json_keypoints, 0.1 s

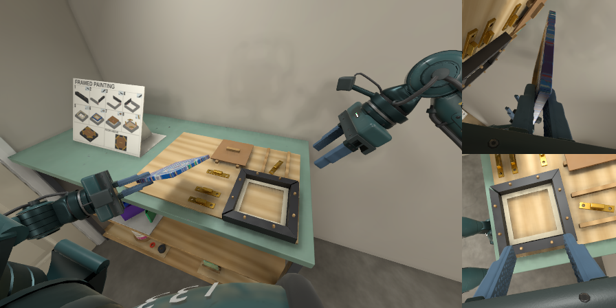R 471 -72 221, 1 51 -86, 100 0 0, 60. L 322 345 135, 82 -58 -3, 33 43 84, 12. Base. Camera 111 28 462, 74 26 -62, 33 -94 0
{"right": {"points": [470.3, -133.1, 324.3, 431.1, -72.1, 220.7, 510.8, -72.3, 221.1]}, "left": {"points": [223.8, 413.7, 138.9, 327.1, 351.6, 148.6, 316.5, 337.8, 122.1]}, "base": [0.0, 0.0, 0.000]}

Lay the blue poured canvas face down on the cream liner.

{"right": {"points": [447.8, -86.8, 340.4, 408.0, -26.0, 237.0, 487.7, -26.1, 237.0]}, "left": {"points": [237.1, 386.5, 153.4, 337.7, 319.9, 158.9, 324.0, 303.2, 143.0]}}
